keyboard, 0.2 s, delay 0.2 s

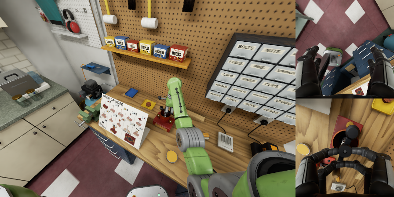R 161 609 483, 0 100 0, 19 0 98, 23, tips 18 -18 130, 18 21 130, -18 6 129, -18 -5 129. L -677 541 -2, 0 100 0, -25 0 97, 126, tips 18 74 147, 18 -74 147, -18 -74 147, -18 74 147. Base. Head -6 44. Camera 798, 0 70 71, 100 0 0

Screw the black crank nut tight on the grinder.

R> a1 s2 e7 x15
